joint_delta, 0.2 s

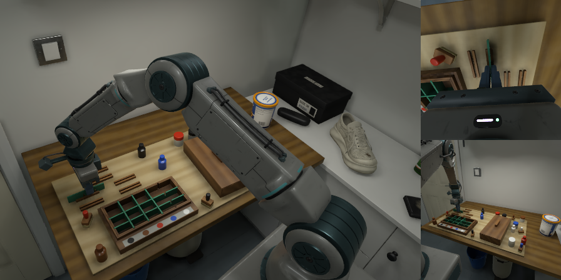R joints -9 59 16 77 -19 46 -52, 644 194 37, 0 0 -100, 99 -12 0, 2. Torso joints 566. Base. Camera -8 389 787, 52 -55 -65, -67 -74 9

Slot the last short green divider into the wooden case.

R500461494520520516541498 B500500500
